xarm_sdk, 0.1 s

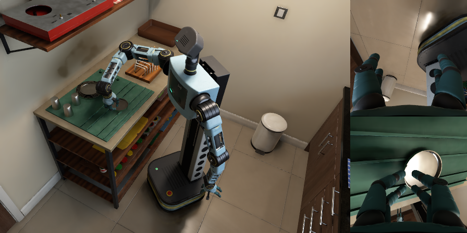R 399 -304 906, -27 -19 -95, -78 -54 33, 11, tips 19 -13 131, 19 14 131, -19 13 131, -19 -13 131. L -63 328 481, -31 -5 -95, 70 -68 -19, 112, tips 19 66 131, 19 -66 131, -19 -66 131, -19 66 131. Base. Camera 705 936 2128, -38 -59 -72, -89 45 10
right.set_servo_cartesian([399.0, -304.0, 906.3, 160.9, -0.2, -55.1])
right.set_gripper_position(80)
right.move_thumb(18.6, -13.1, 131.2)
right.move_index(18.6, 13.6, 131.0)
right.move_middle(-18.6, 13.4, 131.2)
right.move_ring(-18.6, -12.9, 130.9)
left.set_servo_cartesian([-63.3, 327.9, 480.7, -168.4, 14.6, 48.8])
left.set_gripper_position(850)
left.move_thumb(18.6, 66.1, 131.0)
left.move_index(18.6, -66.1, 131.0)
left.move_middle(-18.6, -66.1, 131.0)
left.move_ring(-18.6, 66.1, 131.0)
base.move(0.0, 0.0, 0.0)

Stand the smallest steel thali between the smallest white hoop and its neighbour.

right.set_servo_cartesian([397.9, -304.9, 883.8, 160.9, -0.3, -55.1])
right.set_gripper_position(78)
right.move_thumb(18.6, -13.7, 131.1)
right.move_index(18.6, 13.4, 131.6)
right.move_middle(-18.6, 13.1, 131.4)
right.move_ring(-18.6, -13.0, 130.8)
left.set_servo_cartesian([-63.1, 327.9, 480.7, -168.4, 14.5, 48.8])
base.move(-0.2, 0.0, 0.0)
